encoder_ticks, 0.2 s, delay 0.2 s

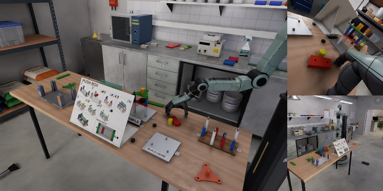R joints -78 13 77 -8 -53 13, 209 578 18, 0 0 -100, 39 92 0, 100, tips 19 -3 149, 30 115 150, 8 116 150, -13 48 80. Torso joints 822. Base. Camera -708 1056 734, 84 -22 -49, -24 -97 2
1163,2194,2921,1958,1443,2199,100,19,-3,149,30,115,150,8,116,150,-13,48,80,822,0,0,2048

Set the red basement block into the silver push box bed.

1150,2193,2979,1931,1378,2244,99,19,-3,149,31,115,150,8,116,150,-14,48,80,822,0,0,2048
